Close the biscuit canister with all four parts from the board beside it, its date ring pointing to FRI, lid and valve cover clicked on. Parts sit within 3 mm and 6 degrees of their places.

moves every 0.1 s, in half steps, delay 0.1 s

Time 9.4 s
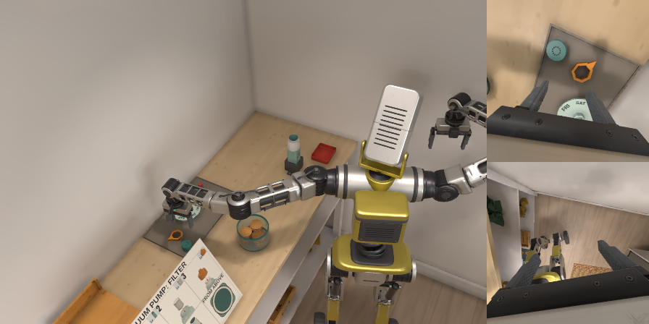C544 R668816579500600500599500485110e707765519 L399867542501600500406501535072e465806512

L474534496499480502500
L487518500500490500500
hold
hold
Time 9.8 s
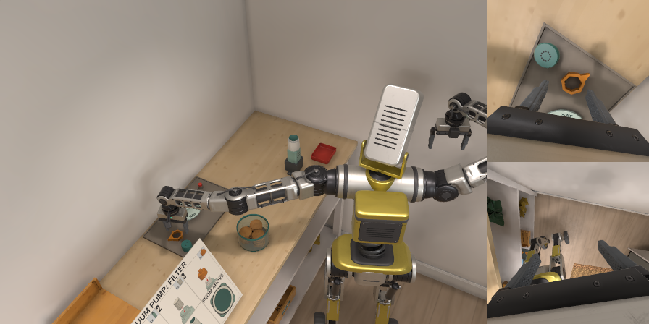C544 R668816579500600500599500485110e707765519 L394873540500600500403500522072e463810521

hold
hold
L499500502500488500500
L499500502500474500500
L497500501500454500500
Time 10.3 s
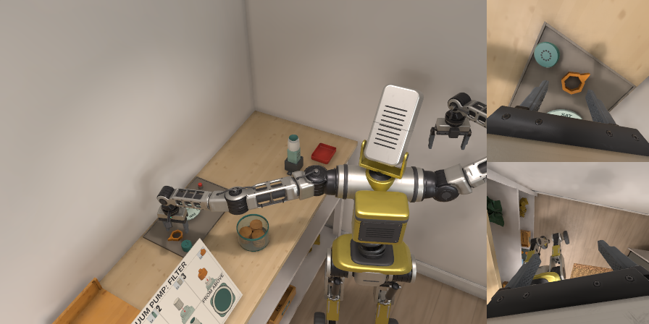C544 R668816579500600500599500485110e707765519 L394873540500600500402500519072e463810521

L497498501500438500500
L495498503500424500500
L495500503499418502500
L495500503499416502500
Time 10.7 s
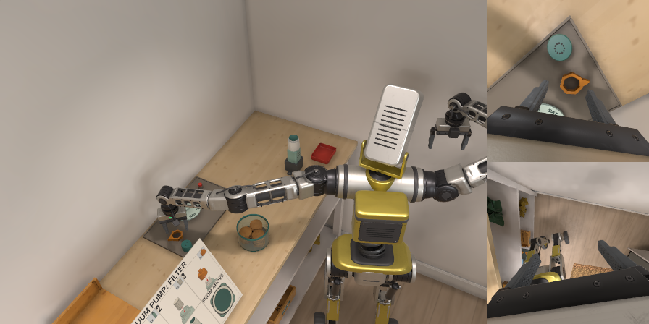C544 R668816579500600500599500485110e707765519 L393873540500600500403500476072e462809523

L496500501500414500500e498506512
L496500501500414500500
L495500503500414500500
L496498501500420500500
